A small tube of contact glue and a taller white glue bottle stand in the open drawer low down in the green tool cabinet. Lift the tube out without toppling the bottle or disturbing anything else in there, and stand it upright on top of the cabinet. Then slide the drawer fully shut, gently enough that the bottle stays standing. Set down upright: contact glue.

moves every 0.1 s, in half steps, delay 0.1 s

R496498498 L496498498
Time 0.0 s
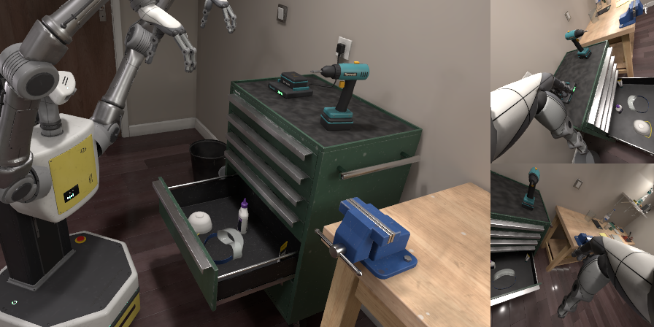C529 R454577517500600500596500471104t509490633i525612635m507613635r489613631e377578478 L476580659500600500404500530104t509510633i525388635m507387635r489387631e403596648

L496506496t501496501i500504501m500504500r500504500
L493522492502502498500t501493501i500507501m500507500r500507500
L491546487502502496500t502490500i500510500m500510500r500510500
L491570481502504496500t502490500i500510500m500511500r500511500
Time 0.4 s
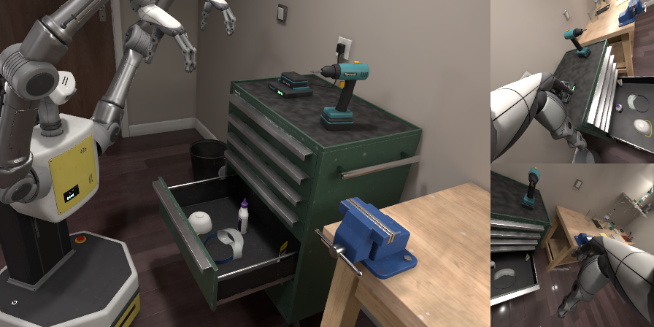C529 R454577517500600500596500471104t509490633i525612635m507613635r489613631e378578478 L476585658501600501405500530092t510503634i525395636m506394635r489394631e397601659

L492586472502506494500t502490500i500510500m500511500r500511500
L493596464501506492500t502490500i500510500m500511500r500511500
L493598458501508492500t502490500i500510500m500511500r500511500
R498500498 L495596456501508492500t502490500i500510500m500511500r500511500
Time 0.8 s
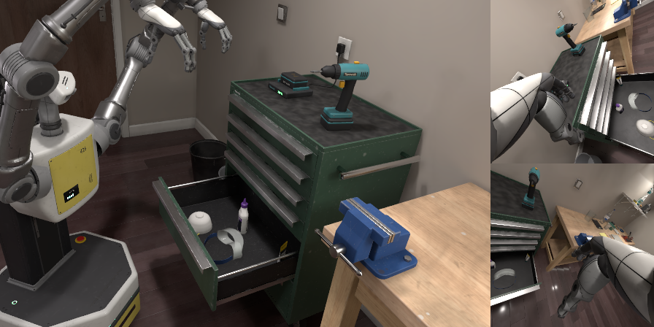C529 R454577517500600500596500471104t509490633i525612635m507613635r489613631e378578478 L475604652506600503406505534065t512490634i525408636m506408635r489408631e396621680

L497594454503508492500t502490500i500510500m500511500r500511500
L501594454503510492500t502490500i500510500m500511500r500511500
L503594452503510492500t501491500m500507500r500506500
L504594448503510490500t501492500i500506500m500505500r500505500
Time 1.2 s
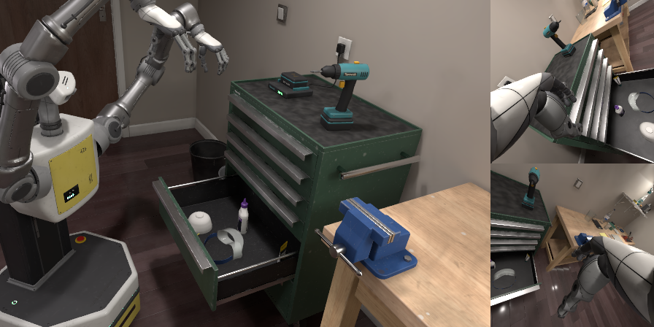C529 R454577517500600500596500470104t509490633i525612635m507613635r489613631e378578478 L476624643513599505409510540041t514478634i525420636m506422635r489421631e406643689

L508592443505510490500t500498500i500505500m500504500r500504500e531586514
L510590441505512490500t500497500e521574511
L512584441505512490500t500494499i500505499e513564509
L516582441503510488500t500499500i500501500
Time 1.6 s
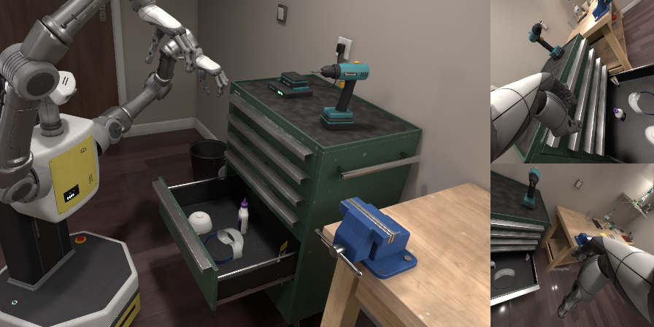C529 R454577517500600500596500470104t509490633i525612635m507613635r489613631e377578478 L478643631522597508413516547031t515473634i525426636m506425635r489425631e411659691

L520580438503510488500
L519578434503510488500t500502501
L521574434505510488500i500499500
L523572432505512488500
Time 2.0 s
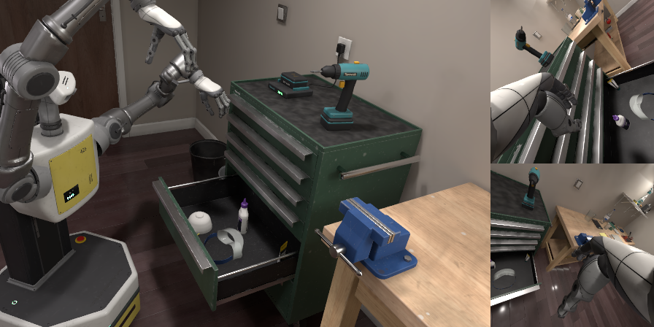C529 R454577517500600500596500471104t509490633i525612635m507613635r489613631e378578478 L483659618531595509418521553032t515474634i525426636m506426635r489425631e412666691

L527570430505512488500
L531568428503510488500
L533566426503510488500e523476486
L537568423503510488500e562532476
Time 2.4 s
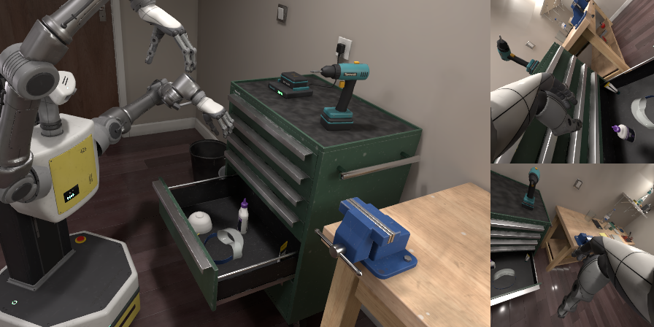C529 R454577517500600500596500471104t509490633i525612635m507613635r489613631e378578478 L490674604539592511424525560032t515473635i525425636m506426635r489425631e414661690

L540566419503510488500e599588457
L544564415503510488500e606604440
L544560413503510488500
L544556411505510488500
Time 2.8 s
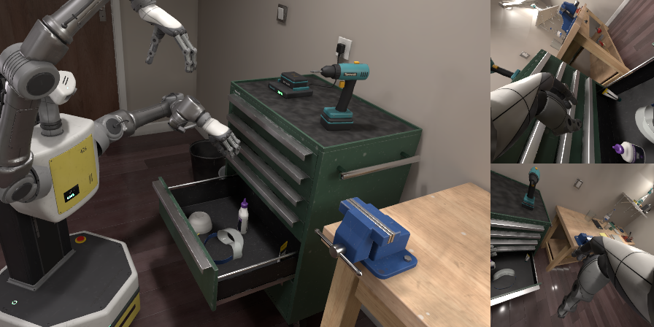C529 R455577517500600500596500471104t509490633i525612635m507613635r489613631e377578478 L499687587547588510431529566032t515473635i525425636m506426635r489425631e434679678

L546556413505508490500
L546556413503508490500
L544554419501506492500
L541546427502504494500
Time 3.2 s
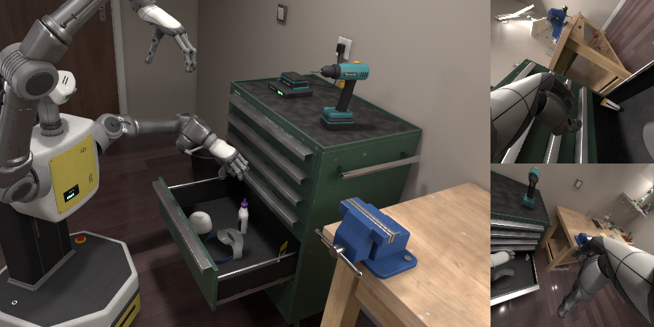C529 R455577517500600500596500470104t509490633i525612635m507613635r489613631e377578478 L509699568553585509436532570032t515473635i525425636m506426635r489425631e448695662

L532534444502502496500
L522524464
R496498498 L513512481
hold
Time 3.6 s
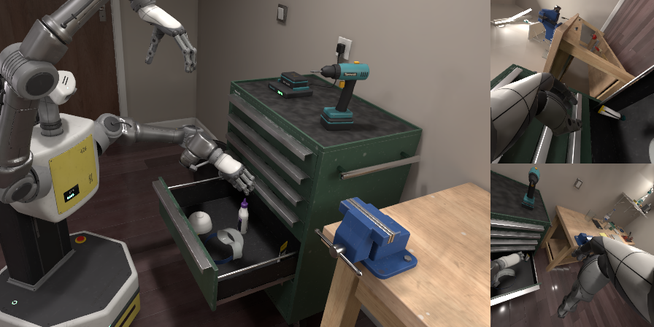C529 R454577517500600500596500471104t509490633i525612635m507613635r489613631e377578478 L514705559554584510438532571032t515473635i525425636m506426635r489425631e453701653

hold
hold
hold
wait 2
L498496500
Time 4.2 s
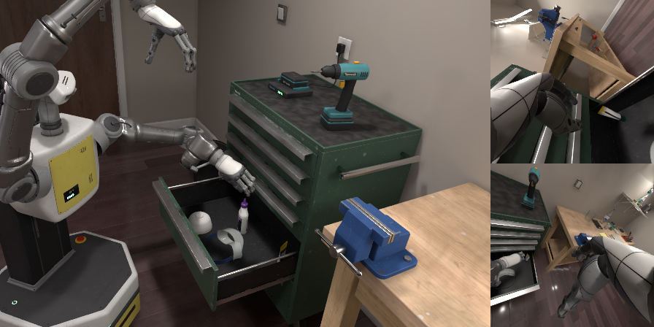C529 R454577517500600500596500471104t509490633i525612635m507613635r489613631e377578478 L514705560554584509438532571032t515473635i525425636m506426635r489425631e453701653

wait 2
L500500498
L507510491
L517522483
L530542470502502498500
L543556461504502496500
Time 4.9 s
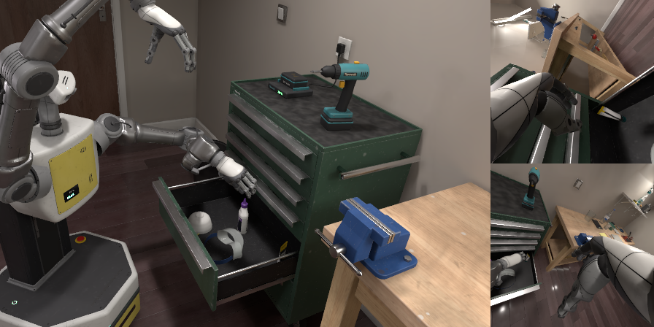C529 R454577517500600500596500471104t509490633i525612635m507613635r489613631e377578478 L517708557554584510438532571032t515473635i525425636m506426635r489425631e454704650

L553572452504502496500
L558578448504504494500
L560582446506504494500
L562582446506504494500e510536439
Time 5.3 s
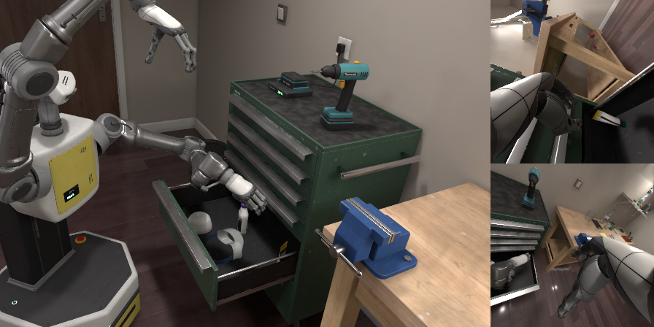C529 R454577517500600500596500471104t509490633i525612635m507613635r489613631e377578478 L528723548557582511440532573032t515473635i525425636m506426635r489425631e456713639

L563580449
L563578459502502496500
L558566474502502496500
L549552487
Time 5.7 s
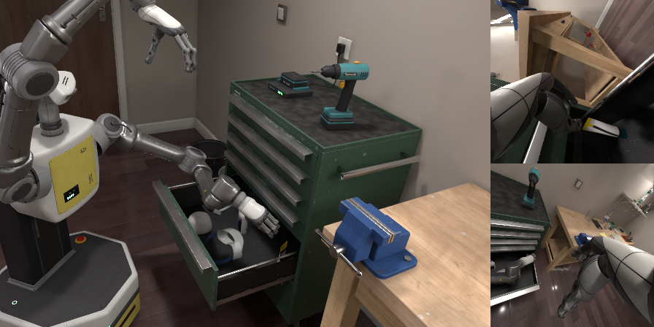C529 R454577517500600500596500471104t509490633i525612635m507613635r489613631e377578478 L542740539558580513442531575032t515473635i525425636m506426635r489425631e457719627

L538536499
L526522504
L514508505
hold
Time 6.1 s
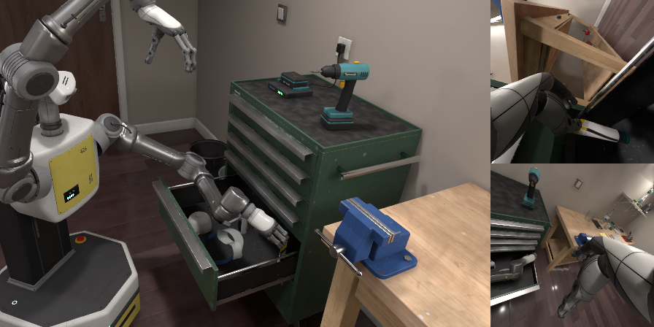C529 R454577517500600500596500471104t509490633i525612635m507613635r489613631e377578478 L549747538559580513442531576032t515473635i525425636m506426635r489425631e457721624

hold
hold
L498498500
L500500502
L507506508
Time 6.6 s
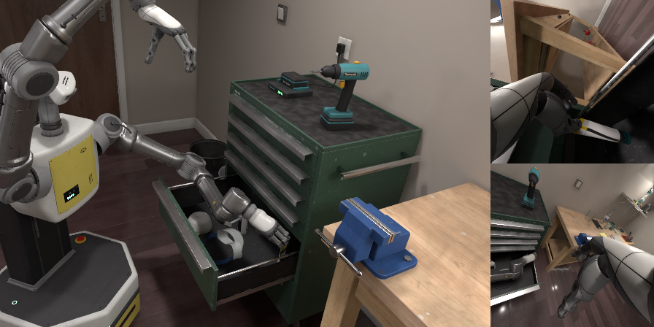C529 R454577517500600500596500471104t509490633i525612635m507613635r489613631e377578478 L549747539559580512442531576032t515473635i525425636m506426635r489425631e457721624

L513516515498500502500
L520530523498502504500
L524538528498502504500
L524538526
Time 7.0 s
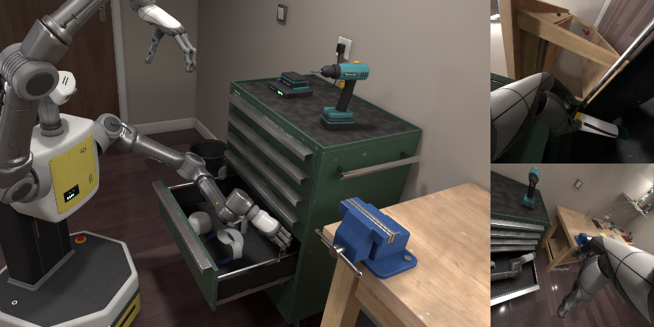C529 R454577517500600500596500471104t509490633i525612635m507613635r489613631e377578478 L553753543557581511442531576032t515473635i525425636m506426635r489425631e456721625

L519532521
L513522513498500500500
L507516510
L502508506500500500500
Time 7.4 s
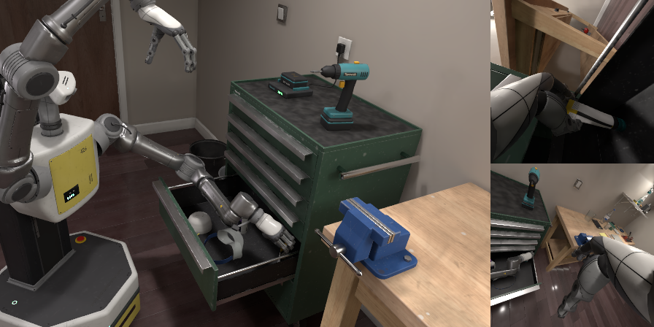C529 R454577517500600500596500471104t509490633i525612635m507613635r489613631e377578478 L557759546557582510442531575032t515473635i525425636m506426635r489425631e455723625

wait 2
Lt501497500i500503500m500502500r500502500
Lt501494500i500506500m500505500r500505500
Lt501494500i500506500m500505500r500505500
Lt501495500i500506500m500505500r500505500
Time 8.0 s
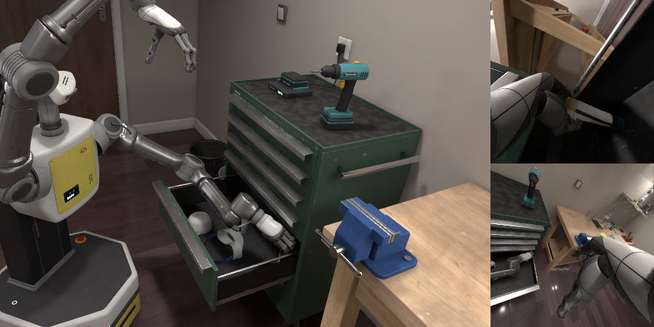C529 R454577517500600500596500471104t509490633i525612635m507613635r489613631e377578478 L557759547557582510442531575024t515469635i525429636m506429635r489428631e455723625

Lt501495500i500506500m500505500r500505500
Lt501495500i500506500m500505500r500505500
Lt501495500i500506500m500505500r500505500
Lt501495500i500507500m500505500r500505500
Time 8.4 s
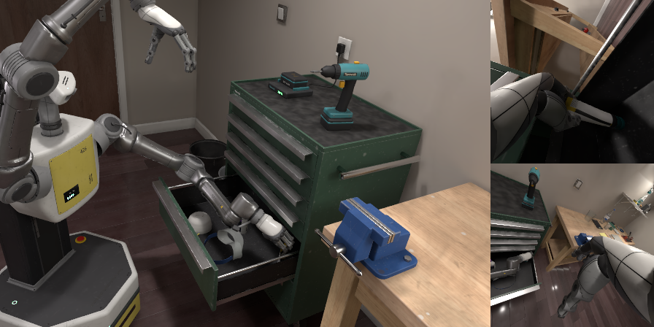C529 R454577517500600500596500471104t509490633i525612635m507613635r489613631e377578478 L557759547557582510442531575012t516464635i525436636m506435635r489434631e455723625

Lt500500499i500501500m500505500r500505500
Li500500499m500505500r500505500
Lt501493498i499505498m500501499r500507500
Lt501487497i499508498
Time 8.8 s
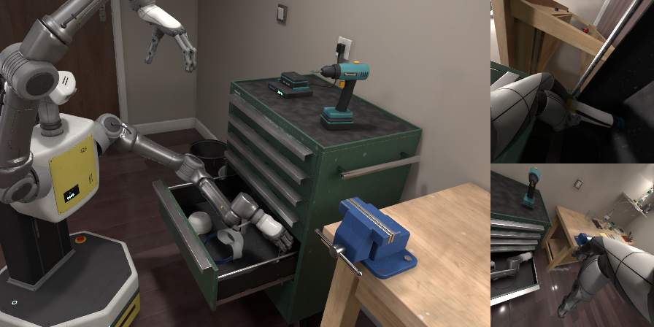C529 R454577517500600500596500471104t509490633i525612635m507613635r489613631e377578478 L557759547557582510442531575009t516464634i525438636m506440636r489440631e455723625

Lt502484496i499509497m500500498
Lt501488497i499508498m500502499
Lt501491498i499507498
Lt501491497
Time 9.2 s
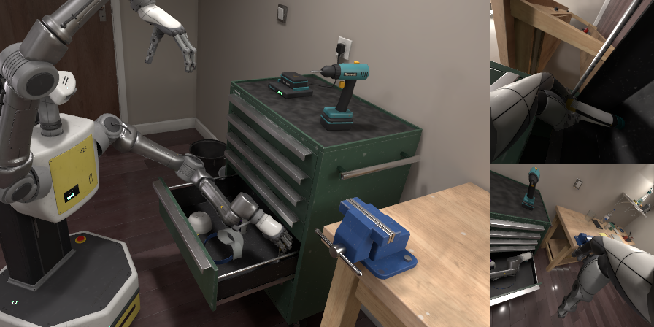C529 R454577517500600500596500471104t509490633i525612635m507613635r489613631e377578478 L557759547557582510442531575007t516462635i526439636m507438635r489443632e455723625

Lt501491497
L498496500t501490497m500502499
L488486501
L476476502
L458464503e496492530
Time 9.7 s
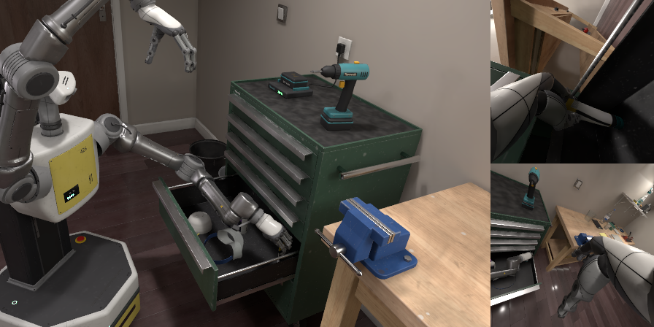C529 R455577517500600500596500471104t509490633i525612635m507613635r489613631e377578478 L555758547557582510442531575007t516462634i526439636m507438635r489444632e455723627

L444458504e495490538
L428454503t501489497i498507497e489492543
L418450504t501488496i498508497e487494543
L418442506t501487496e489488541
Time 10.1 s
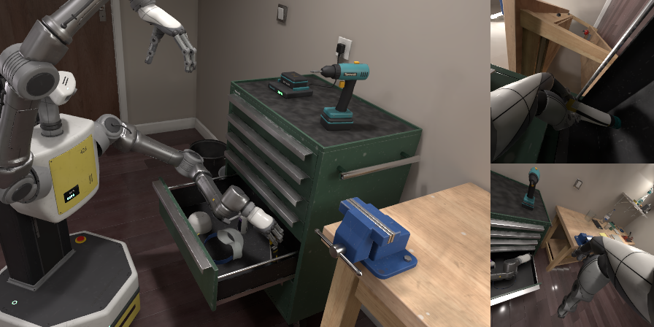C529 R454577517500600500596500471104t509490633i525612635m507613635r489613631e377578478 L543750548557581510442531576007t516462635i525440636m507438635r489444632e452722636

L428432507t501487496r500502499e497478536
L441420510t501487496i498508497e504466532
L453412511t501487496
L465400512
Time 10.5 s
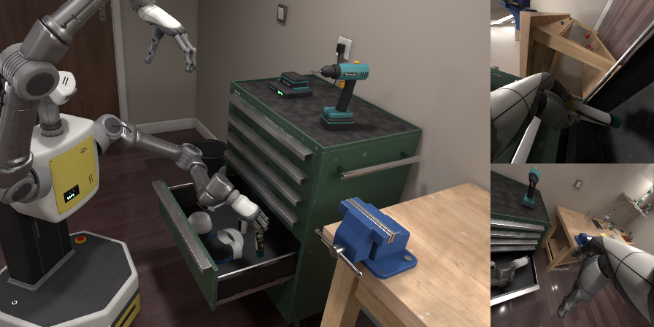C529 R454577517500600500596500471104t509490633i525612635m507613635r489613631e377578479 L530736550557581510442531576006t517462634i525440636m507438635r489445631e452716643

L475392514
L481378517500498500500
L485364519500496500500e527418510
L485358521500494500500e527410508
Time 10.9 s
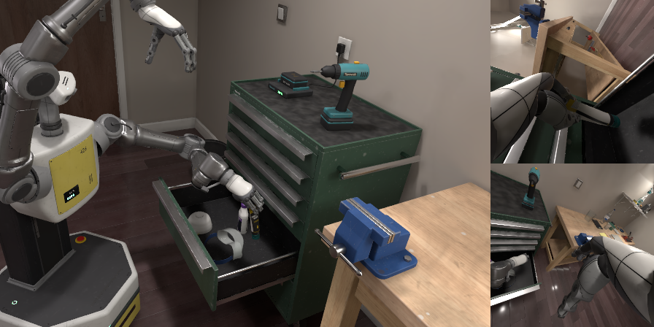C529 R454577517500600500596500471104t509490633i525612635m507613635r489613631e377578479 L525714553557581510442531575006t517462634i525440636m507439635r489445631e456702647

L485356521500492500500
L485358519500492500500
L485358519502492502500t501487496i499509497
L485356519502490500500t501487496
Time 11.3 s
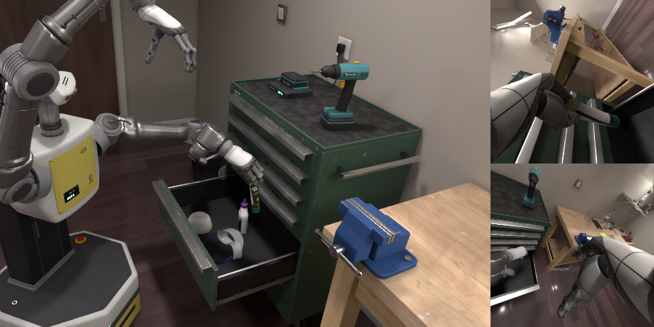C529 R454577517500600500596500471104t509490633i525612635m507613635r489613631e377578479 L522685557557581513438531572006t517462634i525440636m507439635r489446631e461684647

L485356519500490500500t501487496
L485356519500488500500t501487496
L485358521500488500500t501487496e509408479
L485362519500490500500t501487496
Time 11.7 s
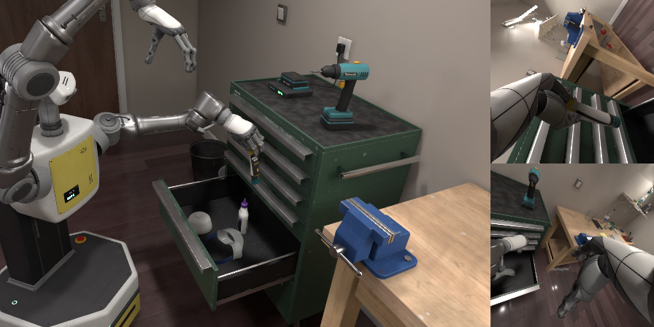C529 R454577517500600500596500471104t509490633i525612635m507613635r489613631e377578479 L520656562555582518432531567006t517462634i525440636m507438635r489446631e463666643

L487368519500490498500t501487496
L489380521500490498500t501487496
L496394522502490500500t501487496
L500402526502492500500t501487496
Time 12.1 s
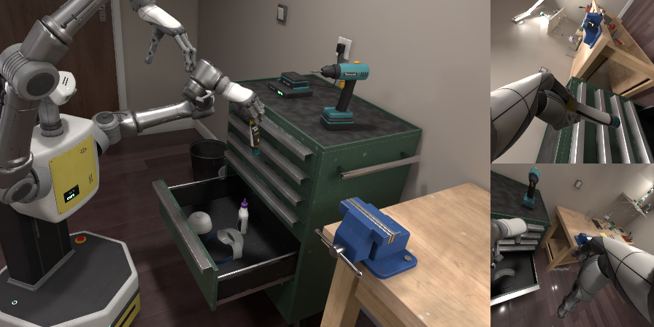C529 R454577517500600500596500471104t509490633i525612635m507613635r489613631e377578479 L518631567554582521428531562006t517462634i525440636m507438635r489446631e463650638

L506410528500494498500t501487496
L510418533500494498500t501487496
L515426537500494498500t501487496
L521434541500494498500t501487496
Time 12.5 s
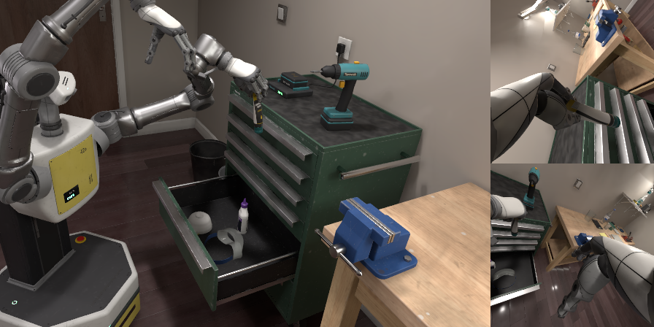C529 R454577517500600500596500471104t509490633i525612635m507613635r489613631e377578479 L520613573552582524425530559006t517462634i525440636m507438635r489446631e462640635

L525440544500494498500t501487496
L531446548500494498500t501487496
L536452552502494498500t501487496
L542458557502494498500t501487496
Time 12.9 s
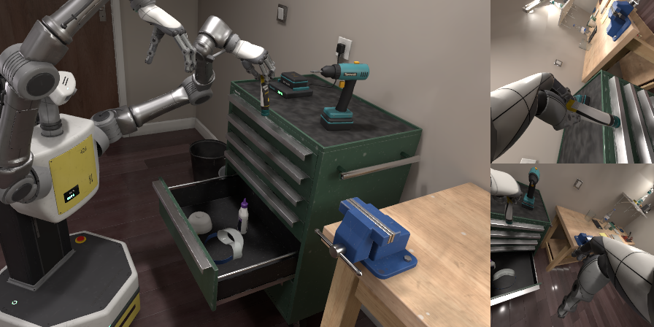C529 R454577517500600500596500471104t509490633i525612635m507613635r489613631e377578479 L526601583551582526423531556006t517462634i525440636m507438635r489446631e460634634

L546464561500494498500t501487496
L551472565500494498500t501487496
L553480566t501487496r500501500
L559486570502496498500t501487496r499500500e494488502
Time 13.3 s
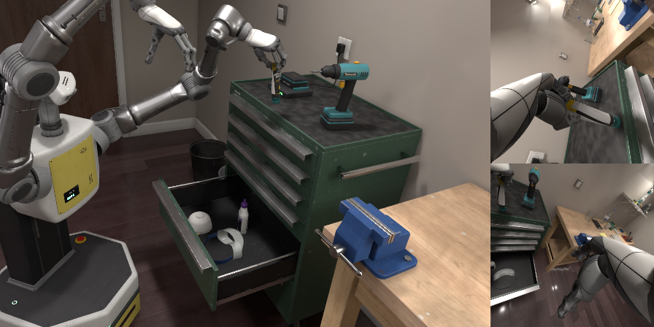C529 R454577517500600500596500471104t509490633i525612635m507613635r489613631e377578479 L536595596550582528421530553006t517462634i525440636m507438635r489446631e458631634

L563494572502496498500t501487496r499500500
L563502572500496498500t501487496r501500500
L559516566t501487496r501501499
L548532553t501487496
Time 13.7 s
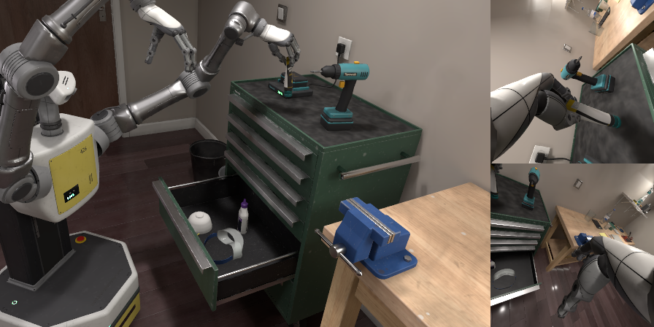C529 R454577517500600500596500470104t509490633i525612635m507613635r489613631e377578478 L550595611549582529419530551006t517462634i525440636m507438635r489445631e458629633

L533542538t501488496
L518542521t501487496
L505534508
L498518500
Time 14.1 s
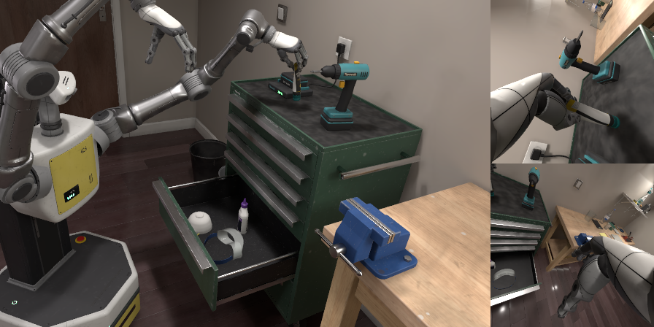C529 R455577517500600500596500471104t509490633i525612635m507613635r489613631e377578478 L556604618550582529420531551006t517462634i525440636m507438635r489446631e459635638

hold
hold
hold
hold
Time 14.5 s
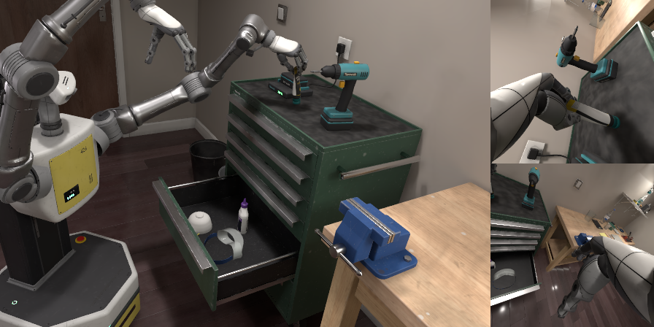C529 R454577517500600500596500471104t509490633i525612635m507613635r489613631e377578478 L556605618550582529420531551006t517462634i525440636m507438635r489446631e458636639

hold
L496496496
hold
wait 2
L498506498499500508500
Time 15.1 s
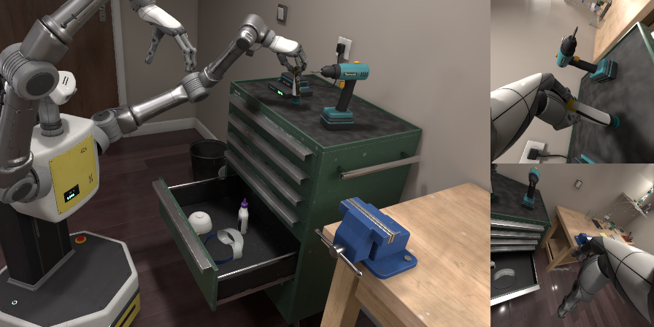C529 R454577517500600500596500471104t509490633i525612635m507613635r489613631e377578478 L556605618550582529420531551006t517462634i525440636m507438635r489446631e459636639

L498514498497500516500
L500516498497500518500t502487496i498510496r500499500
L498514500499500516500
L498510500499500510500
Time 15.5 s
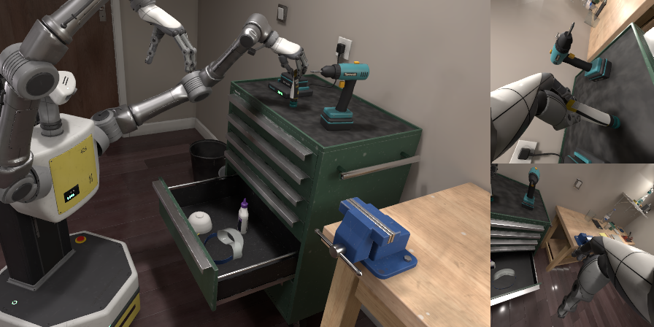C529 R455577517500600500596500471104t509490633i525612635m507613635r489613631e377578478 L556609618540587528417522551006t516462635i525440636m507438635r489445631e459633634

L496508500
L496506498
Lt501490498i498507498m500501500
Lt500497499i499502499
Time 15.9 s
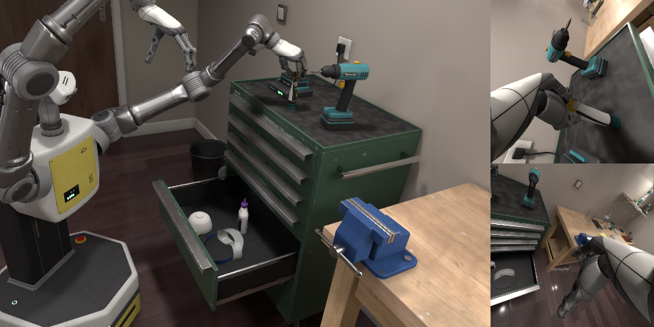C529 R454577517500600500596500471104t509490633i525612635m507613635r489613631e377578478 L556611618539588527416521550007t516462635i525440636m507438635r489444631e459634635

Lt500501500i500499500m500499500
Lr500499500
Lt500501500i500499500m500499500r500498500
Lm500499500
Lt500503500i500497500m500497500r500496500
Lt499506500i500492500m500493500r500491500
Lt499508499i500489499m500490500r500489500
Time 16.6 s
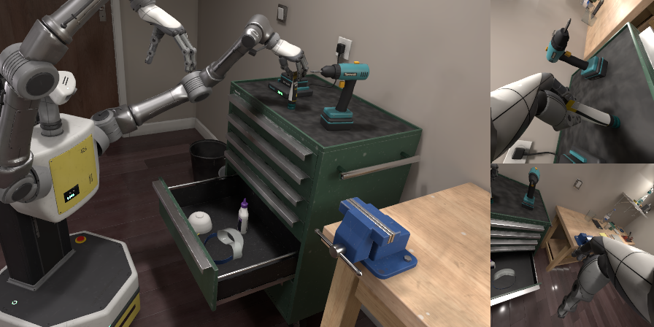C529 R454577517500600500596500471104t509490633i525612635m507613635r489613631e377578478 L556611618539588527416521550013t516465635i525437636m507435635r489441631e459634635

Lt499507499i500490499m500491500r500486500
Li500494500m500495500
hold
hold
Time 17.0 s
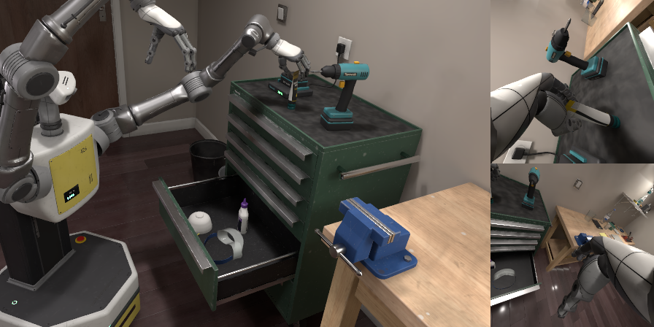C529 R454577517500600500596500471104t509490633i525612635m507613635r489613631e377578478 L556611618539588527416521550031t515473634i525426635m507426635r489426631e459634635

hold
hold
L491494487t499503500i500497500m500497500r500496501
L484490471t499507500i500493500m500493500r500493501
L477484454t499509500i500491500m500491500r500491500
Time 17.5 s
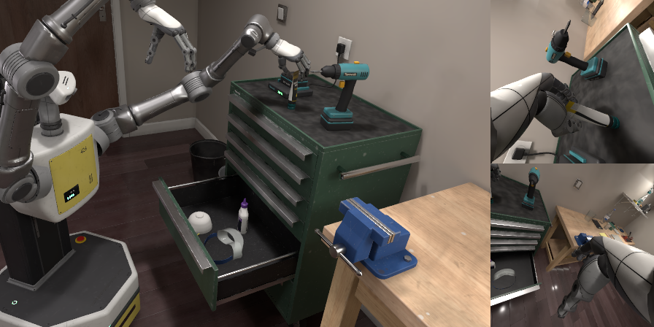C529 R454577517500600500596500471104t509490633i525612635m507613635r489613631e377578478 L555610616539588527416521550037t514476634i525423636m507423635r489422632e460634634

L468480440
L455478427e499494490
L440480422e500496494
L427486431
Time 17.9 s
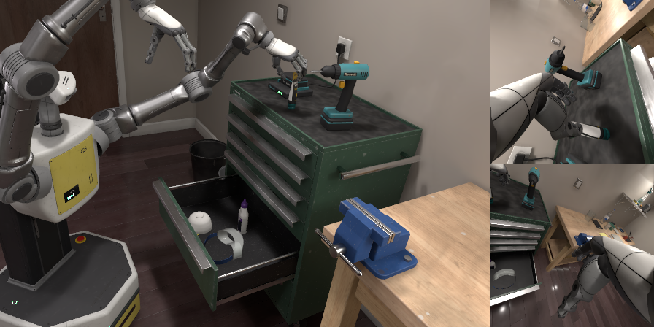C529 R454577517500600500596500471104t509490633i525612635m507613635r489613631e377578478 L546607602539588528416521550050t513482634i525416636m507416635r489416631e460633633

L420496441
L420506451
L425514455498496502500
L431522453498494502500
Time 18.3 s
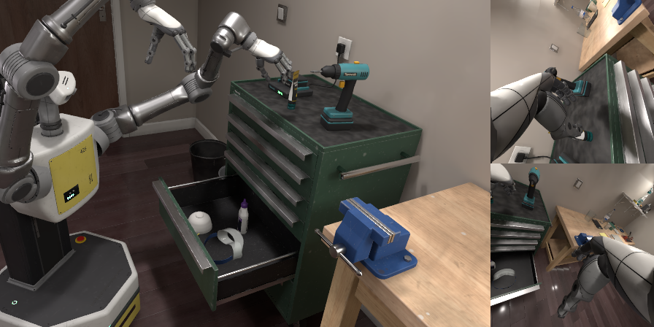C529 R454577517500600500596500471104t509490633i525612635m507613635r489613631e377578478 L531608591539588528416522550050t513482634i525416636m507416635r489416631e460635635

L434528450498494500500e497508514
L438536450498494500500e488496523
L445542454496494500500e482488527
L450550451496494502500e484488523
